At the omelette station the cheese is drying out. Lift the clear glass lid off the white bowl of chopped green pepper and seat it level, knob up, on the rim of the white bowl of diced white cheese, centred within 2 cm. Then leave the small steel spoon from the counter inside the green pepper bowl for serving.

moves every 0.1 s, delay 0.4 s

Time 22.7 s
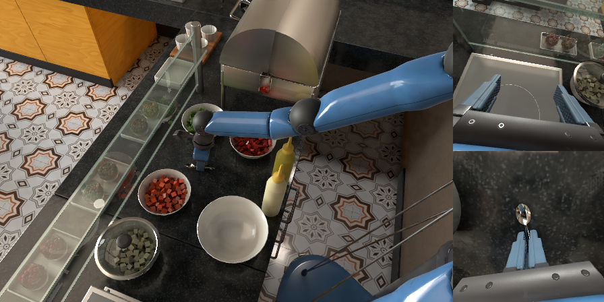C554 R477751412491599496512505599009e551660391 L429694261434571525536500593094e540681261

R499493504
R497483509
R494472515500499500500
R497466519501496499500
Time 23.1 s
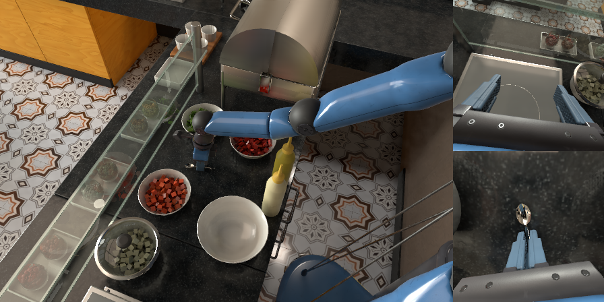C554 R477751412491599496511505599008e551660391 L429694261434571525536500593094e540681261

R507463525502490498500
R519465529504483496500
R528472534506480494500
R531479539507480494500
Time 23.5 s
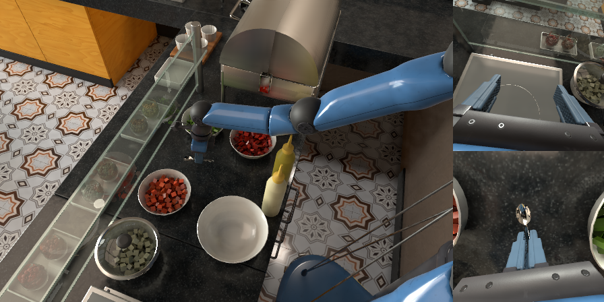C554 R475740418491600496509504600008e552660393 L429695261434571525536500593094e540681261

R528489546509483496500
R519497550510485501500
R502500545508486507500
R487500536505487510500
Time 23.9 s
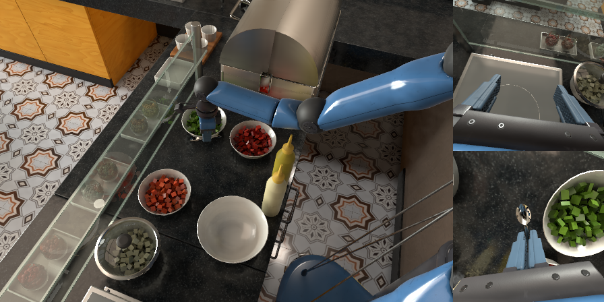C554 R484728430498600502485498599008e557664395 L429694261434571525536500593094e540681261

R479504524503492508500
R479510512501497504500
R487507504
hold
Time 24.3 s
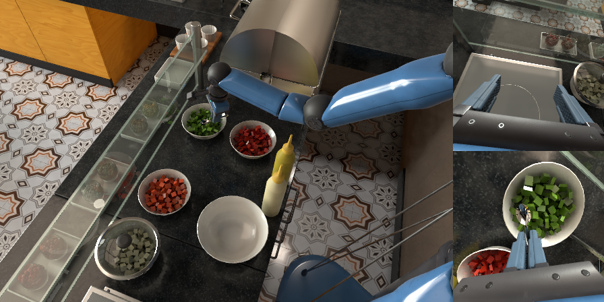C554 R488727452488598513461483591008e562665402 L429694261434571525536500593094e540681261

hold
hold
hold
hold
